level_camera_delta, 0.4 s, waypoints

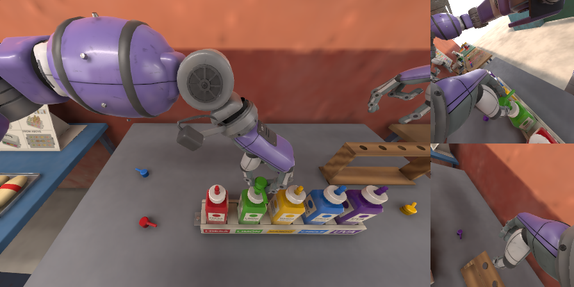R 442 202 313, 0 100 0, -49 0 87, 46, tips 15 16 124, 24 77 125, 6 77 125, -10 40 66. L 93 265 151, 3 100 -2, -96 4 27, 18, tips 15 -31 124, 23 -62 125, 6 -64 125, -10 -43 56. Base. Head 0 45. Camera 490, 0 71 71, 100 0 0

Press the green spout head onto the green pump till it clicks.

R500500500500500500499t500500500i500500500r500500500 L500514500500500500485t501481494i498509497m500509496r500500501 B500500500
